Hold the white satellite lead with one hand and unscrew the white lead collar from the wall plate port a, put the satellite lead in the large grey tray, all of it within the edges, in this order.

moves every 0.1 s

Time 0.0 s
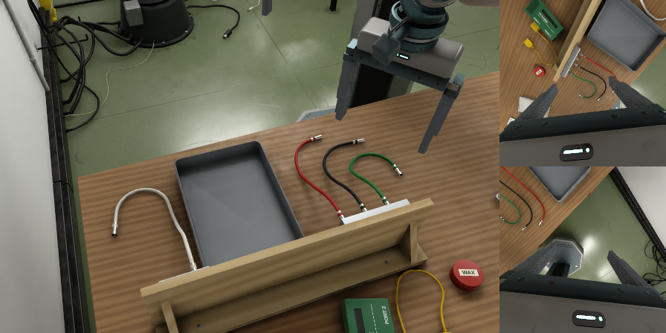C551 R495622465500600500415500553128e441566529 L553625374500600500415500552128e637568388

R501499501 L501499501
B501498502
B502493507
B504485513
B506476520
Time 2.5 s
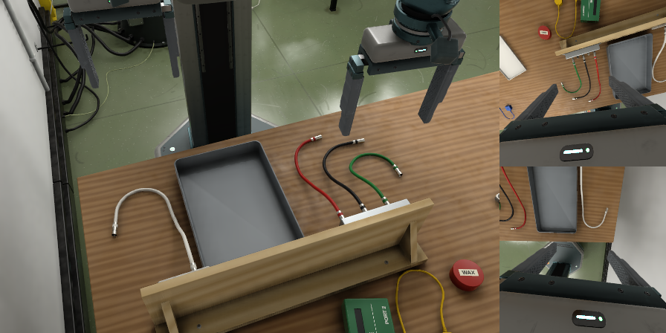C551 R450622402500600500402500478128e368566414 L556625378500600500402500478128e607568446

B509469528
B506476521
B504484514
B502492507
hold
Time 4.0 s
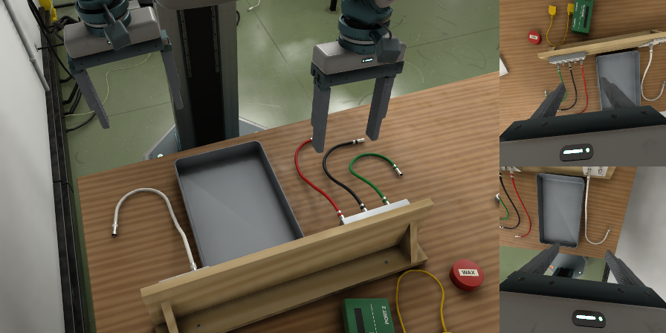C551 R456629385510600500405509471109e366572399 L538635375502598479405495469077e601572447

R521529455496498488500e498526496 L426536490474495501500
R521531452495498487494 L424536491474495501484
R521533450494499487500 L424536491474495501500
R519535449493499487497 L423536491473496501492
R518535449493500488500 L424536491473496501500
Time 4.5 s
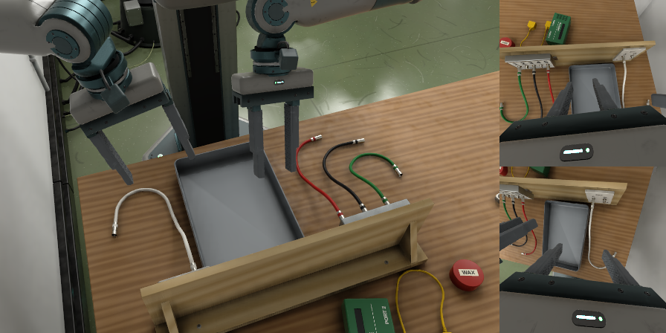C551 R463640368524597495408522468100e366583397 L512649371504586449407485466050e588581436

R516534450493501488500e503523497 L424535492473495501500e435546462
R514531454493502490500 L426533492474495501500
R512529458493503491500e504524497 L429531493474495501500e425550471
R510525464493503493500 L436527495477496501500e428545478
R509522469494503494500 L445524496479496501500e435541485
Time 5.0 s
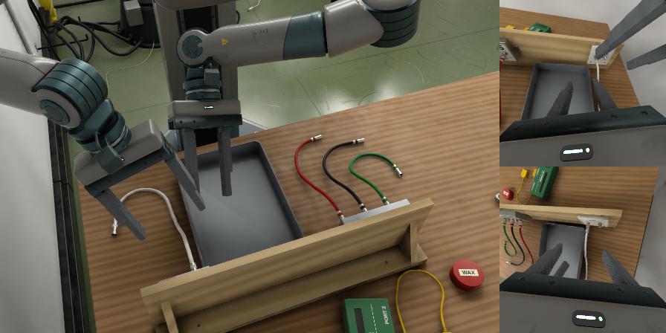C551 R468654348538592486411532468100e367592396 L481663368508562422410471467050e560599422

R508519474495503495500 L455519497483497501500e444535491
R507515478496503496500 L464516498486498500500e454529495
R505510485 L476510499491499500500
R503505492498502499500
hold
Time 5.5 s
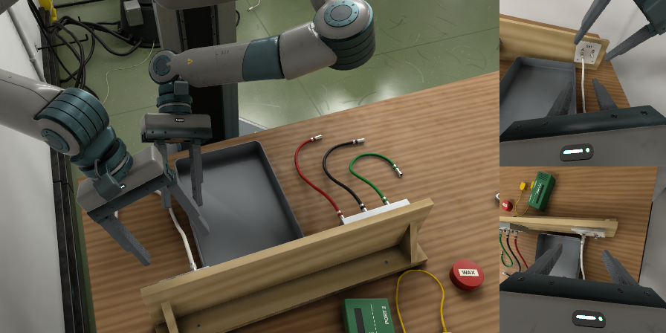C551 R470659341541589481411534469100e369597396 L469669367510550414411466470050e543609420

L500499501499500500500
hold
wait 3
R501498502
R501497503 L502498502
hold
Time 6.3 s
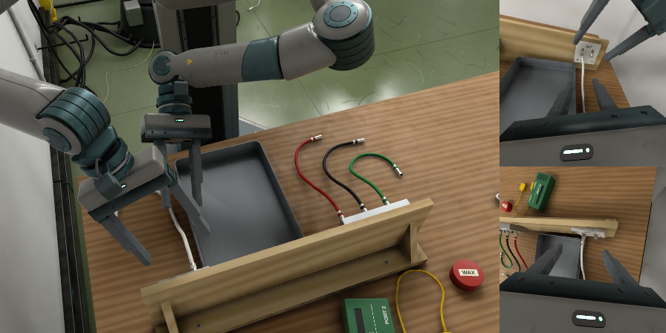C551 R470659341541589481411534470100e369597396 L469669367510550414411466470050e543609420

hold
hold
R501499501
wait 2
R504504498501500497460 L502503493500500500469
R506510495502500494460 L503507484
R509516491503500490460 L504511475e500506501
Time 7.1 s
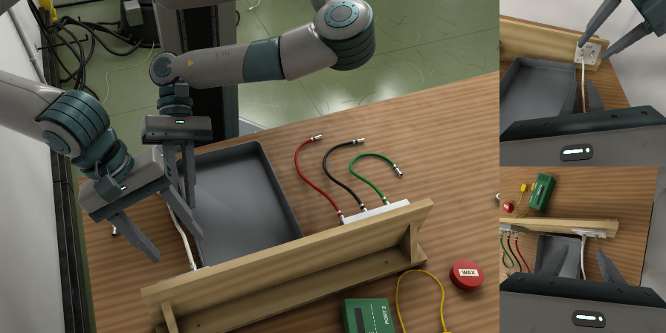C551 R471660341542589481411535470071e369598396 L469669366510550414411466470020e543610420

R511519488504500488461 L504513471500499501500e500506501
R512520488503500489500 L503514471e499506501
R513520490503500491500 L503513474e498507501
R512517494 L503512478e498506501
R511514497 L503510482e499506501
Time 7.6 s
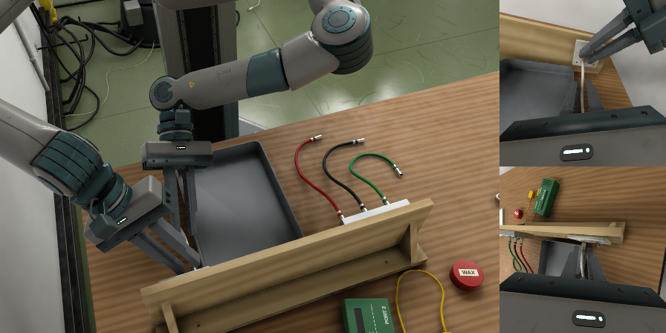C551 R475668336554583486418549472021e370606396 L470675353511550414411466469019e542612421

R509512498 L503506488e500504501
R508510499 Le499502500
R506507500 L501500498
hold
hold
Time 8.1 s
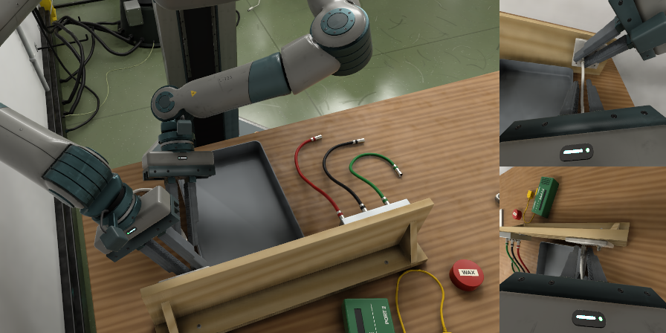C551 R478673335555583486418550472021e373609395 L471677350511550414411465469019e542613421

L500498501499500500481
hold
hold
L501499502500500500500
hold
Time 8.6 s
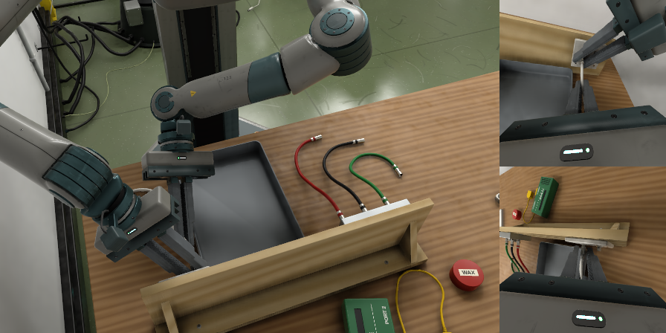C551 R478673335555582486418550472021e373609395 L471677350510549414411465470006e542613421

hold
R500498501 L501499501
R499498501499500499485
hold
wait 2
R500499501500500501500
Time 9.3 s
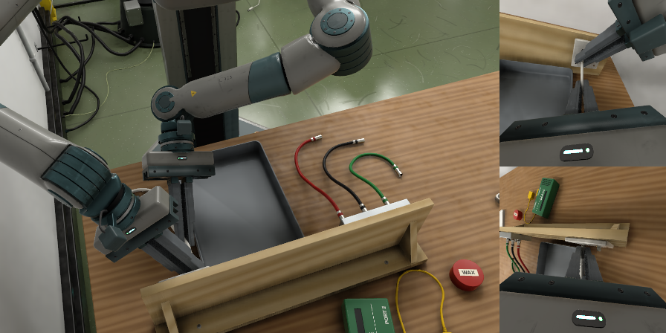C551 R478673335556582485418550472011e372609395 L471677350510549414411465470006e542613421

R499499501498500507500
R499498500495500514500
R498498500492500523500
R498498500490500530500
R497498500488500535500
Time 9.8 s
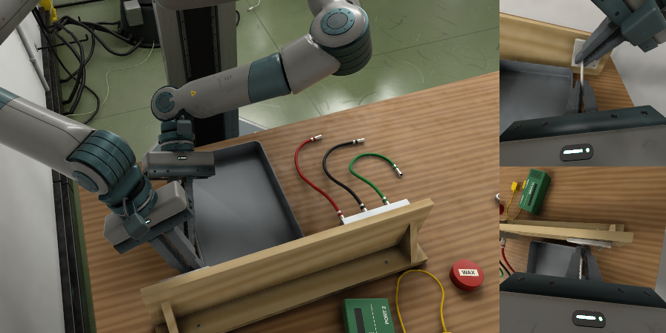C551 R478673335538590480410531469011e379603392 L471677350510549414411465470006e542613421

R497498500487500537500
R497498500487500537500
R498497500487500537500
R498497500487500537500
R498497500487500538500
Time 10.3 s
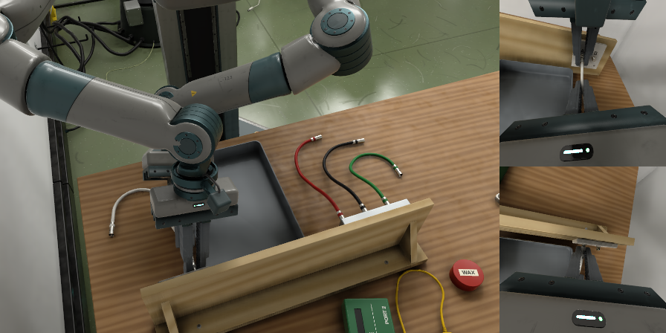C551 R477673334489592463408476469011e405592386 L471677350510549414411465470006e542613421

R498496500487500537500
R498496501487500537500
R498496501487500537500
R498496501487500537500
R499497501489500532500
